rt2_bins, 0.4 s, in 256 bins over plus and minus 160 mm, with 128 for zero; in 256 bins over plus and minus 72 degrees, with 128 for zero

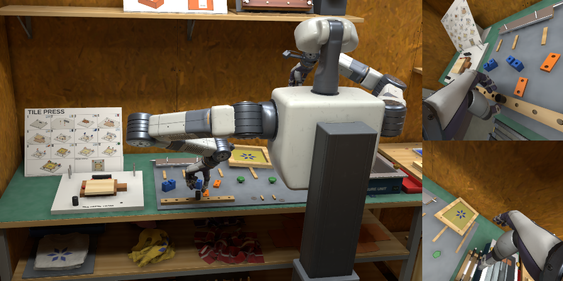R 612 -125 405, 0 0 -100, 100 0 0, 96, tips 15 -12 123, 21 106 124, 4 106 125, -13 107 122, -28 104 102. L 410 309 74, 0 0 -100, -70 -71 0, 34, tips 15 -22 124, 23 -71 125, 6 -71 125, -10 -40 66, -22 -39 60. Base. Camera -1133 538 869, 92 -16 -36, -16 -99 4

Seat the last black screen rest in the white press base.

0 128 128 128 128 128 128 0 128 128 128 128 128 128 128 128 128 128 128 128 128 128 128 128 128 125 128 128 128 165 128 128 128 128 128 128 128 128 128 128 128 128 128 128 128 128 128 128
